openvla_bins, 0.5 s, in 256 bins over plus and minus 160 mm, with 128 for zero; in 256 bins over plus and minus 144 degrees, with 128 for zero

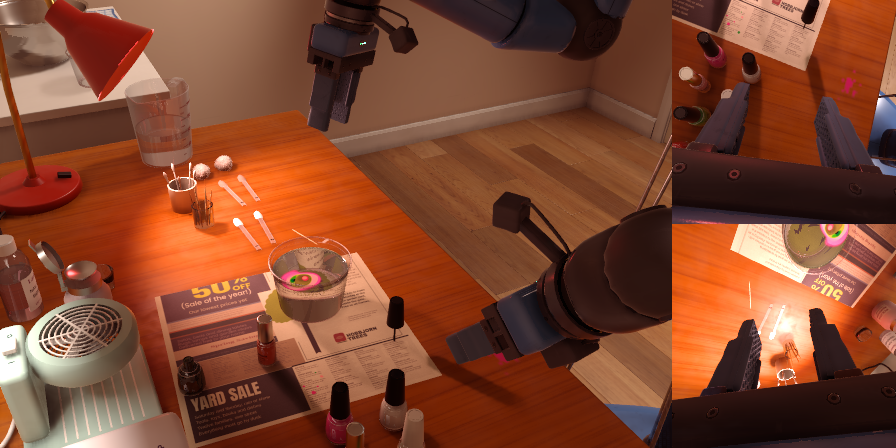R -9 -147 888, -20 86 46, -50 32 -81, 45. L 149 108 640, -33 36 87, 85 -29 45, 60. Camera 1362, 0 -84 -55

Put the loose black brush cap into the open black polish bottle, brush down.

148 149 106 138 88 112 114 132 114 173 143 126 137 152
